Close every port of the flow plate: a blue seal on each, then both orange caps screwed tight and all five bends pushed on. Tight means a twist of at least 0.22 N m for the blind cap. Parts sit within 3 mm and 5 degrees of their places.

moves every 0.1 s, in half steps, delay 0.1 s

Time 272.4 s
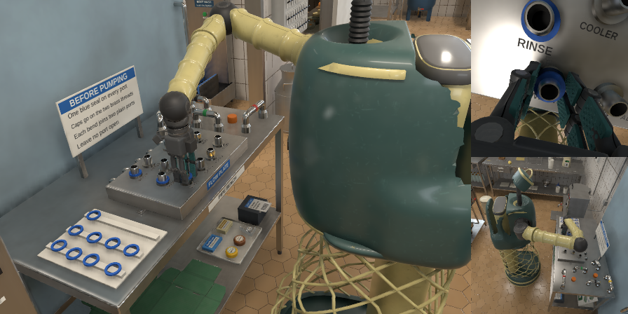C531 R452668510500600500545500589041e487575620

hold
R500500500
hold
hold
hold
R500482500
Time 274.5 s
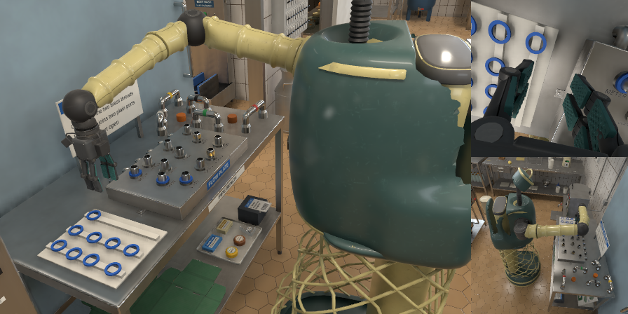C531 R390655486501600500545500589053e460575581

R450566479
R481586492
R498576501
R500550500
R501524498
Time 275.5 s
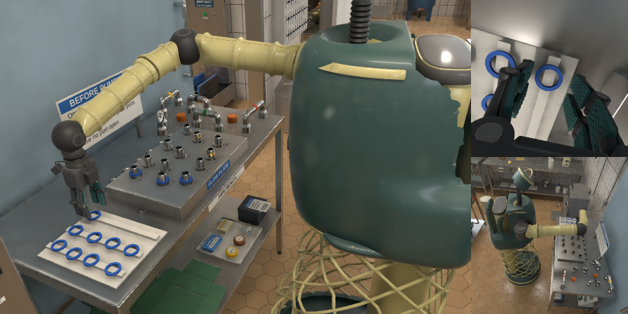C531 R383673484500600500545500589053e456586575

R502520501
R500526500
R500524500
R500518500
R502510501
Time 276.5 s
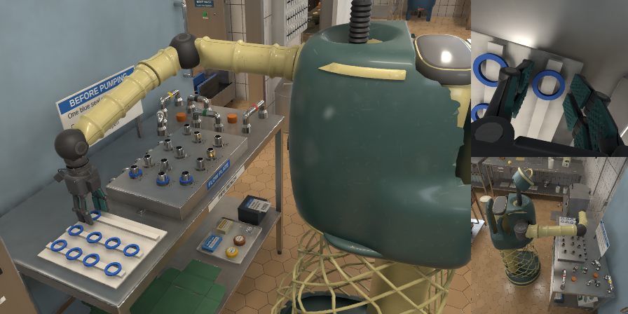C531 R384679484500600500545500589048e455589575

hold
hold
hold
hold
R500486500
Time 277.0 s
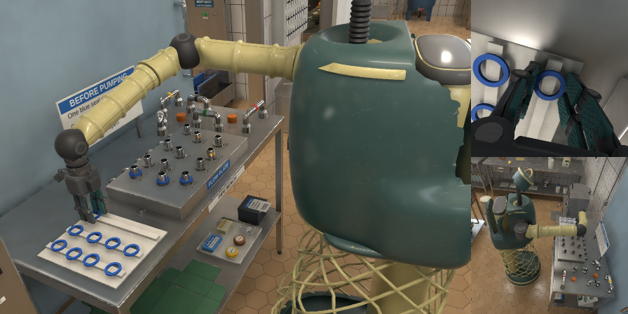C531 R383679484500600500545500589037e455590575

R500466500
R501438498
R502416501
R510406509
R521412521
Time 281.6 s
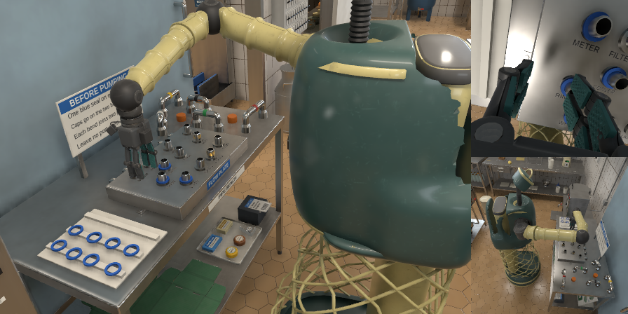C531 R421654500501600500545499589053e476570606

R469500395
R470500397
R469500399
R469500401
R469504399
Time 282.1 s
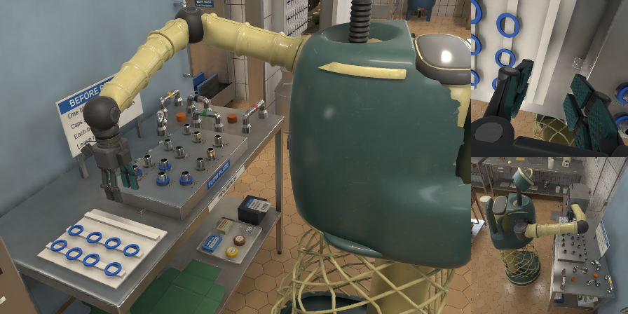C531 R413654472501600500545499589053e461570582

R471518408
R476536420
R485564452e477546450
R495584482
R500574500
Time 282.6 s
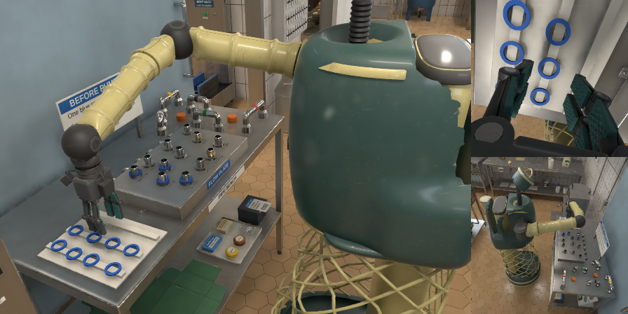C531 R406664452501600500545499589053e452577560

R501546502
R500522500
hold
hold
R501498502
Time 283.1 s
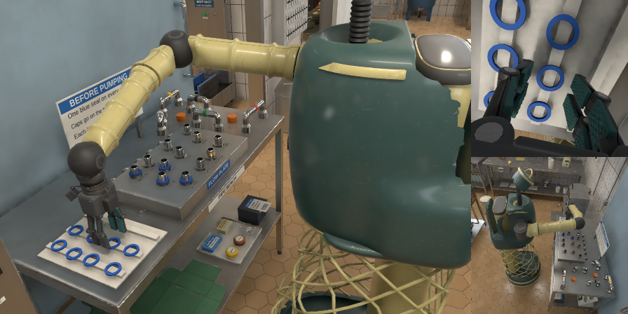C531 R406673452501600500545500589053e451583559

R501500502
R501504502
R501512502
R500520500
R501526498
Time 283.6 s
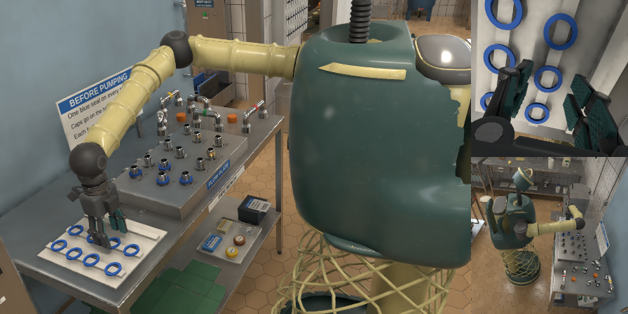C531 R406675453500600500545500589053e451584559

R501524498
R500518500
hold
hold
R500500500500500500482
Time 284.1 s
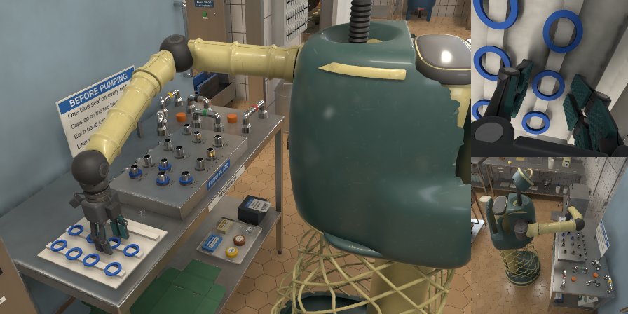C531 R406679453500600500545500589054e451587559

hold
hold
hold
hold
hold
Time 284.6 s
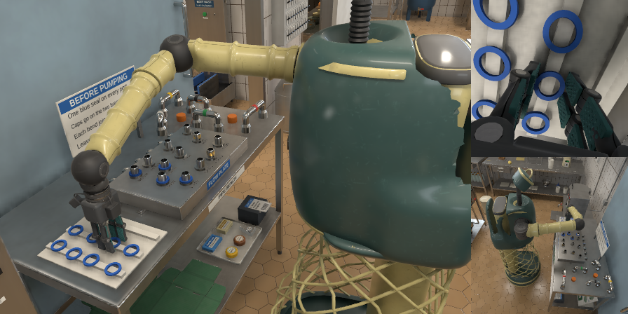C531 R406680453501600500545500589037e451587559

hold
R500484500
R500462500
R500432500
R501410502
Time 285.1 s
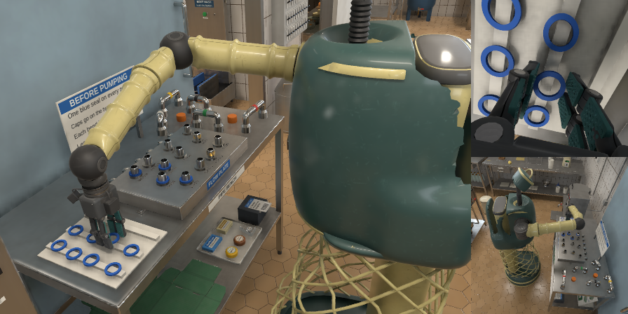C531 R406674453500600500545500589039e451584559

R503402520
R504416543
R507446575
R509478597
R510496607
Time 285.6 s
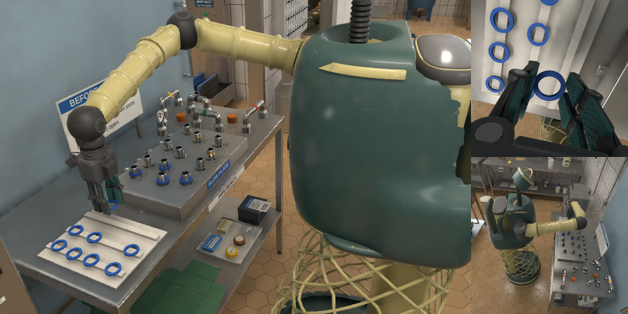C531 R408654464500600500545500589039e456572569

R511500610
R511500610e542504590
R511500612e547504589
R511502610e550504586
R511500610
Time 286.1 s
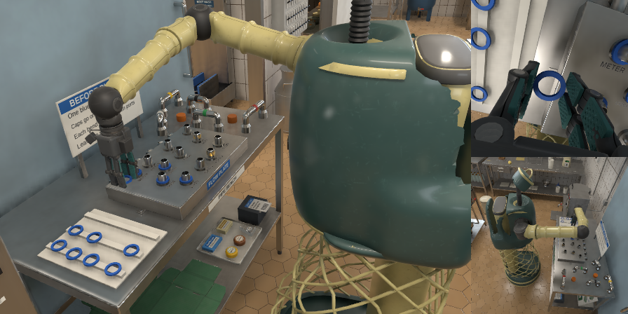C531 R411654497500600499545501589039e471572599

R510500607
R509500609
R512500608
R512502608
R510510601e557514561
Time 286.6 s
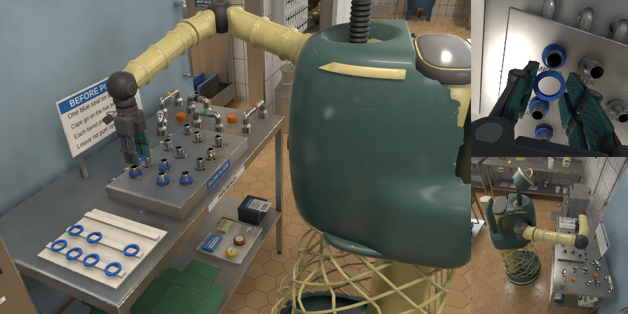C531 R415654526500600499545501589039e487572619

R509520590e551520553
R506530556e530518532
R504532522e507516511
R501522502
R499506498502500501500
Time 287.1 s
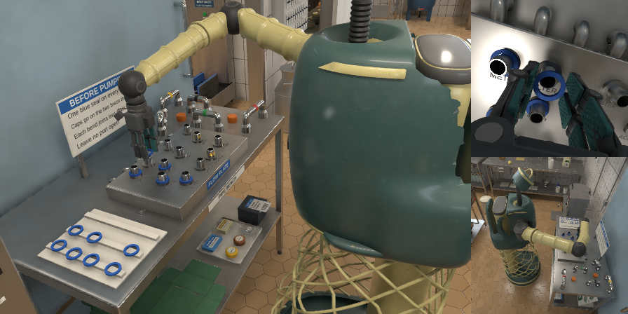C531 R416661539501600500545500589039e495577627

hold
hold
hold
hold
R501498496
hold
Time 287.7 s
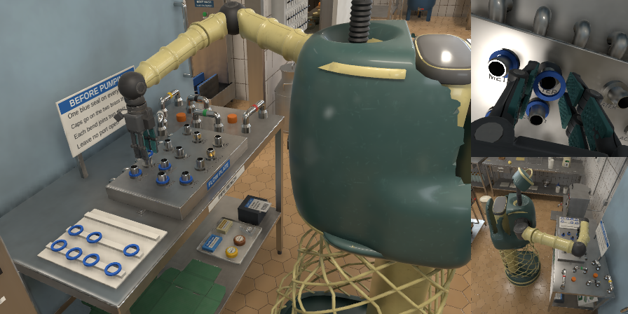C531 R416661539500600500545500589039e494577627

hold
hold
R498506499
R496514501
R498524499
R500530500
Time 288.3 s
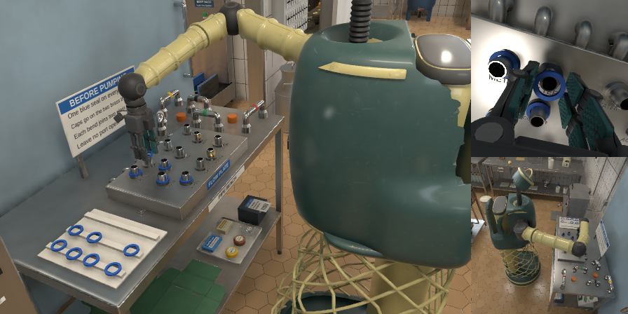C531 R416663539500600500545500589039e494578626

R500528500
R500522500500500500510
R500510500500500500509
hold
hold
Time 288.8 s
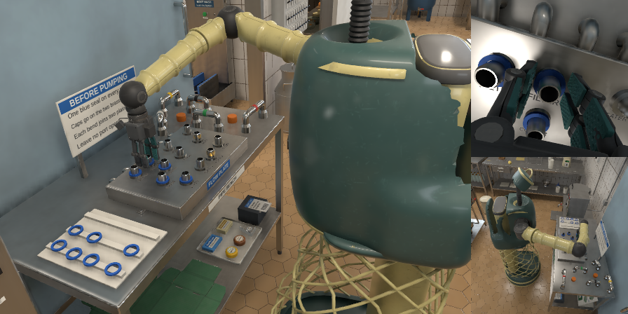C531 R416668539501600500545500589048e493580626

hold
hold
R501484498
R499466496
R495440482
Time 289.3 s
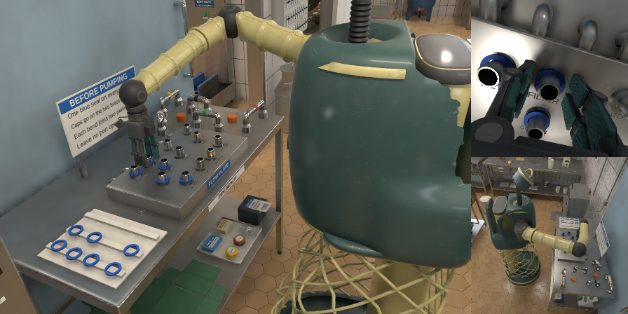C531 R416664539500600500545500589048e493578626

R490430464500500500505
R480446434e464476460
R473474409e441490439
R470496397e434496428
R471500395e435498424
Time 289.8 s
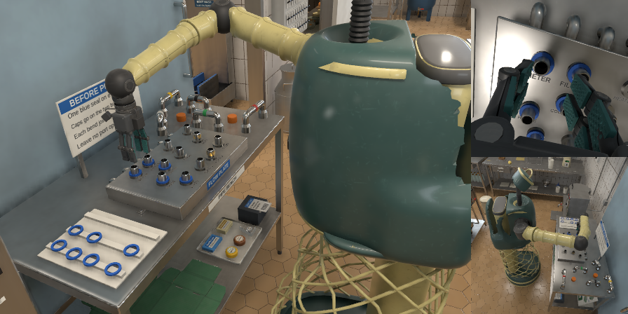C531 R411654523501600500545500589053e486573618

R472500396e439498424
R471500395e442498420
R471500395e443504416
R471500395
R471500395
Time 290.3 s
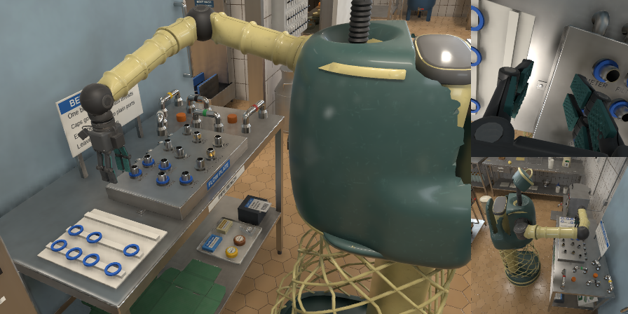C531 R401654493501600500545499589053e466573591

R472500396
R471500395
R471502400
R473516407
R476536418
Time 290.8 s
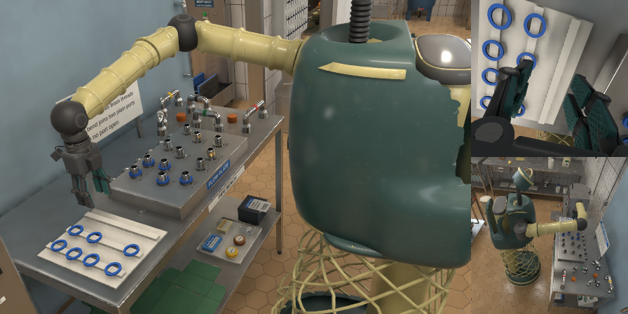C531 R394654468501600500545499589053e456574571

R486566450
R495584482
R501574498
R502548501
R502522501
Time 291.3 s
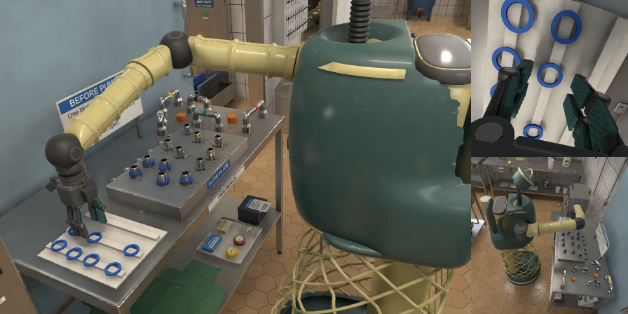C531 R391671459501600500545500589053e451584559

hold
R499500504
hold
hold
hold
R502504499
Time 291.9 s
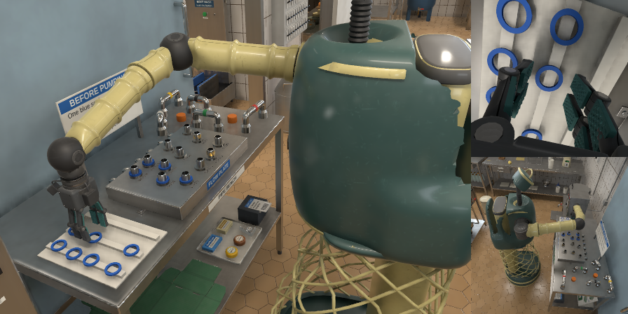C531 R391673459501600500545500589053e451585559

R502510499
R501520498
R500526500
R500524500
R500518500
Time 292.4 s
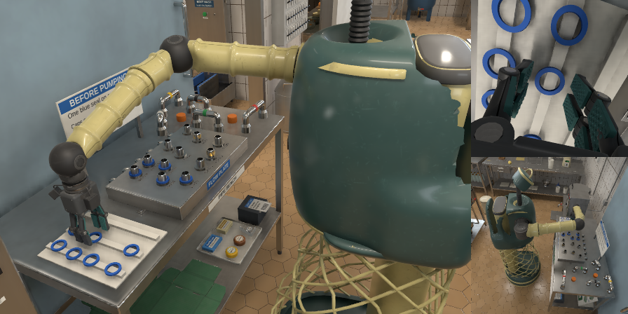C531 R392677459501600500545500589053e450587559

hold
hold
R500500500500500500482
hold
hold
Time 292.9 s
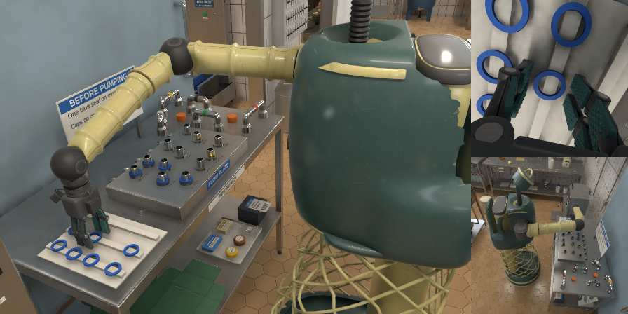C531 R391679459501600500545500589040e450589558

hold
hold
hold
hold
hold
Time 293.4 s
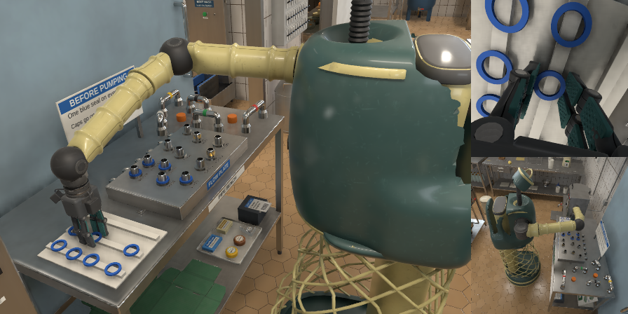C531 R391679459501600500545500589037e450589558

R501500502
hold
hold
hold
R501484498
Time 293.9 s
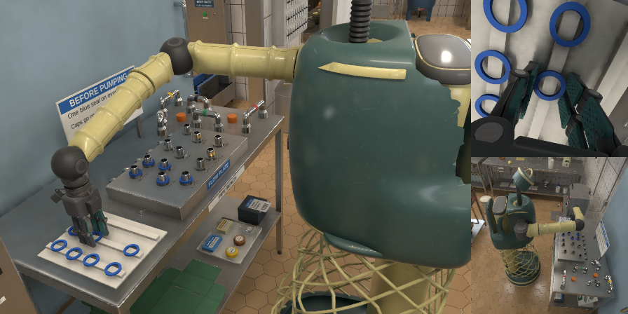C531 R392679459501600500545500589038e450589559

R501462498
R500430500
R501408502
R514404515
R532414532
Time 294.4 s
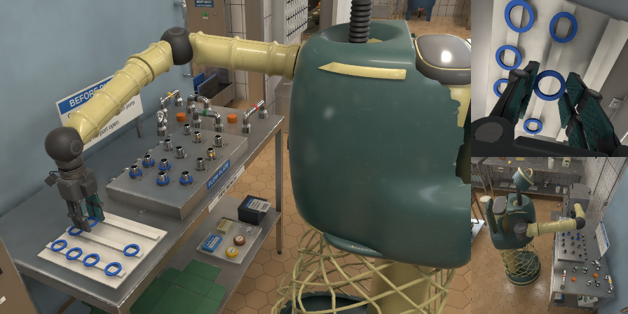C531 R392663459500600500545500589038e451581560

R552446555
R569478570e533482587
R577496579
R578500582
R576500581
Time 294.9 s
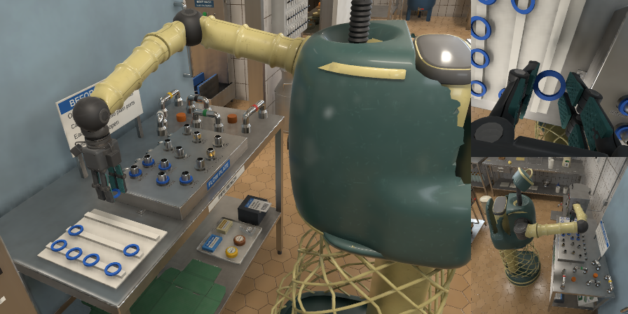C531 R409654476499600500545501589038e460572579

R576500581
R577502583
R578502582
R578502582
R577500579e565498582
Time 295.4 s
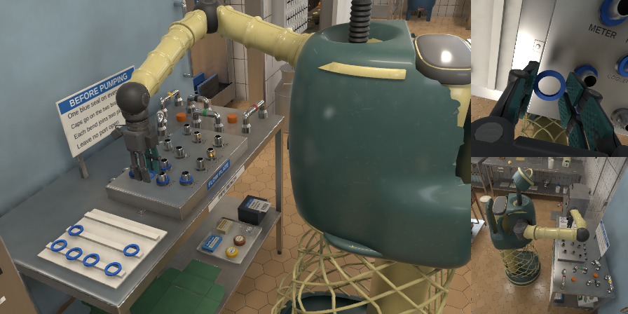C531 R429654498500600500545501589038e474568603

R577502579e568506581
R578502582
R578502582
R577502579
R573510576
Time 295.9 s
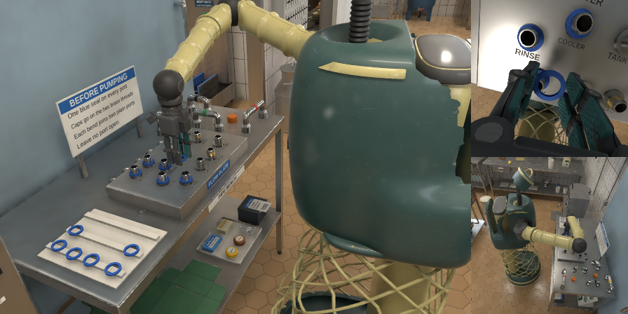C531 R450654519500600500545501589038e494568624

R566522567e574524560
R541532544
R520536518
R505524504
R501508498
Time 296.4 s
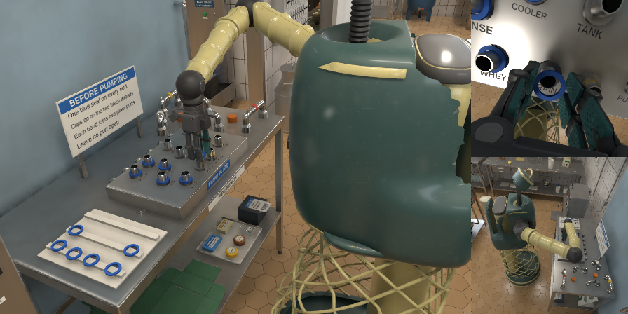C531 R462661531501600500545500589038e510573637

hold
hold
R498506499
R499514498
R499524496
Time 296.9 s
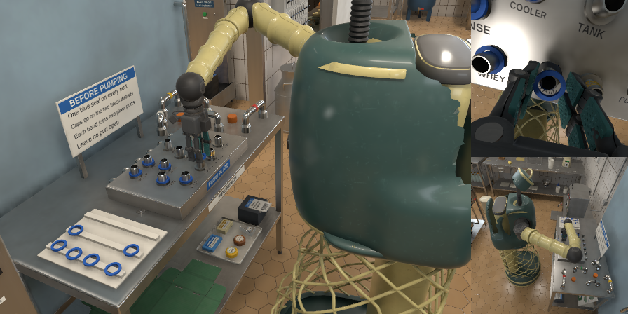C531 R462662531501600500545500589038e509574637

R499530498
R500528500
R500520500499500502510
R501510498
R502504501
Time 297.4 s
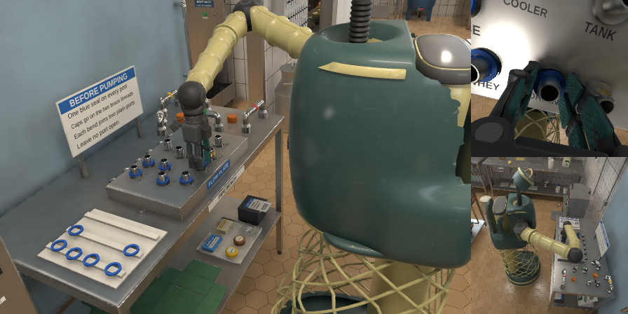C531 R462668530500600500545500589042e508577636

hold
hold
hold
R501484498
R499464496
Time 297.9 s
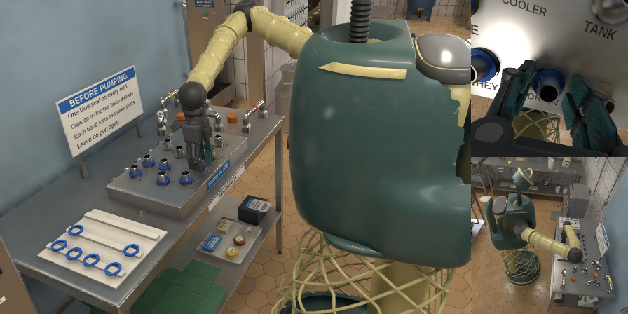C531 R462668531500600500545500589049e508577637

R492440483e497472491
R483428466500500500505e480468477
R470448439
R460476415
R456494401501500498500
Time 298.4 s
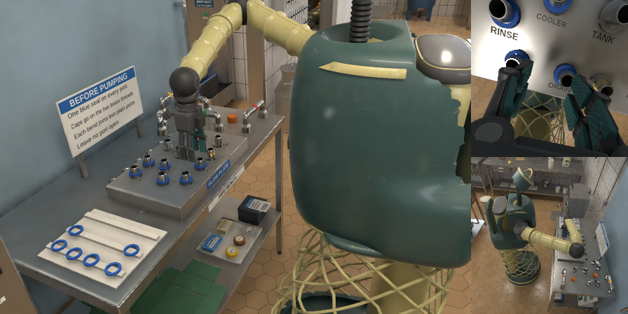C531 R456654518500600500545500589054e498568627

R456498403
R456500403e418502417
R456500403
R454502401
R455500399
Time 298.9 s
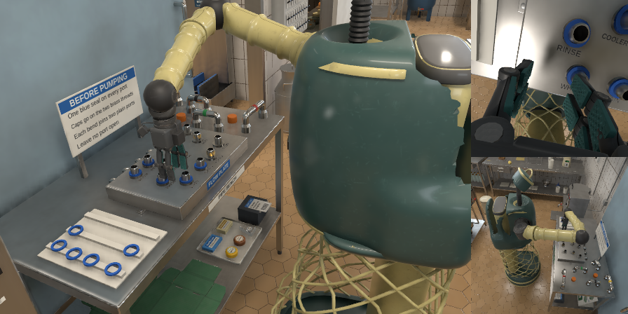C531 R444654492501600501545499589054e476567604

R456500401
R456500403
R456500403e450514414
R456500403e454514409
R455500405e459510406
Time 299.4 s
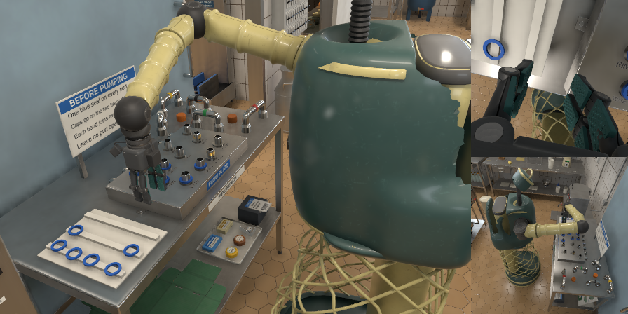C531 R432654469501600500545499589054e463567584

R455504405
R458518410
R463538422
R478566454
R492584483
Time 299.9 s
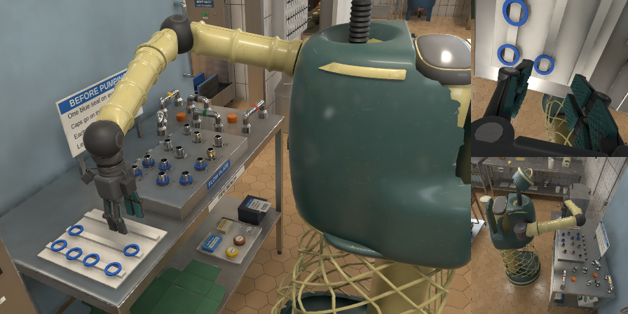C531 R421662445501600501545499589054e452575557

R498572499
R499548502
R500522500
hold
hold
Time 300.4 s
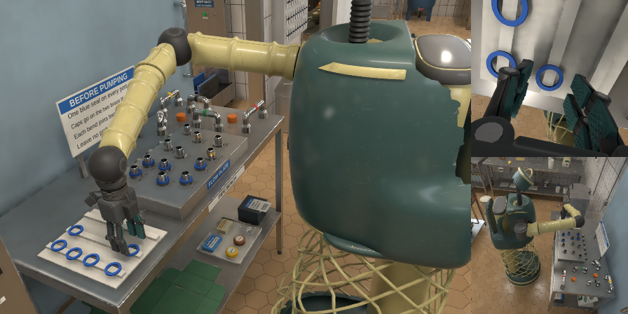C531 R421673445501600500545500589054e451581556

hold
R499504502
R501510502
R502520501
R500526500
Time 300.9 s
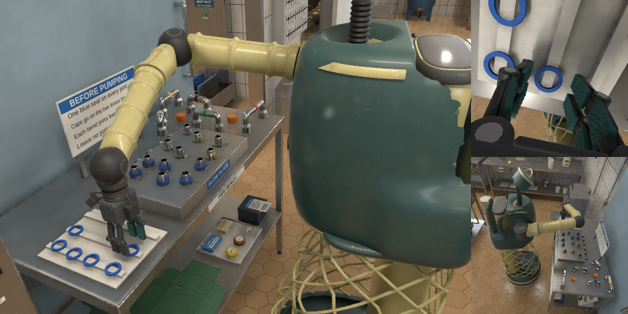C531 R421675445500600500545500589054e451581556

R500524500
R500518500
hold
R501504498
R501500498500500500482
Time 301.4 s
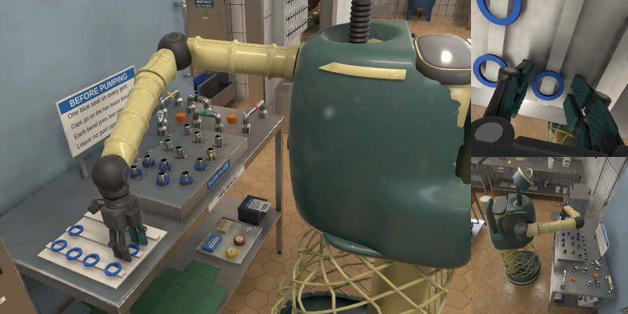C531 R421679445501600500545500589054e450584556

hold
hold
hold
R500500500500500500497
hold
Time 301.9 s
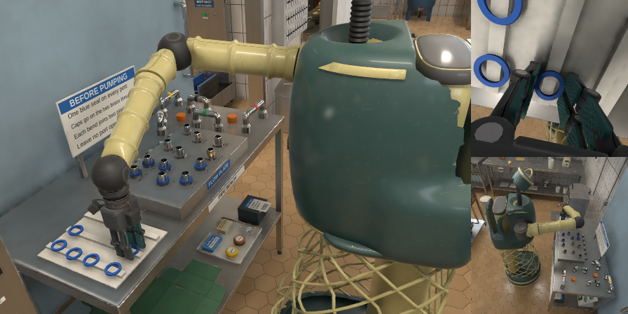C531 R421679445501600500545500589034e450584555

hold
hold
R500486500
R500464500
R500434500
R501412502
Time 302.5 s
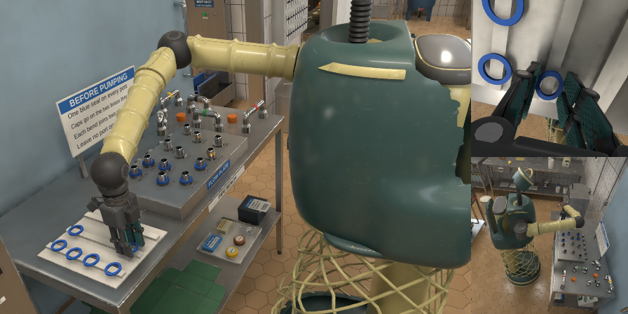C531 R421676445501600500545500589033e450582556

R503404518
R507412540
R513446570e526472573
R516476594e532486591
R517496603e536496598
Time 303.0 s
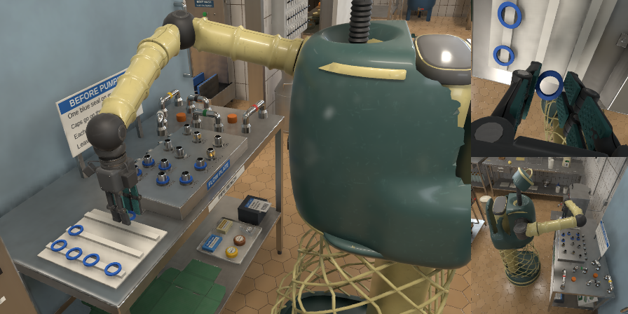C531 R423654456500600500545500589033e457569571

R519500606
R521502606
R520500608
R520500610
R520502608
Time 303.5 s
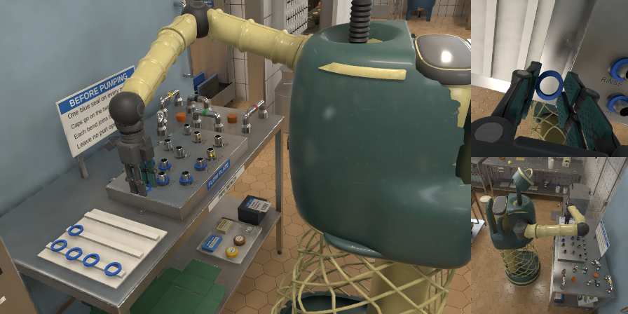C531 R428654482500600499545500589033e467568592

R519502606e561506589
R519500606e564508586
R521500606e569506583
R521500606e574504580
R521502606e577508577
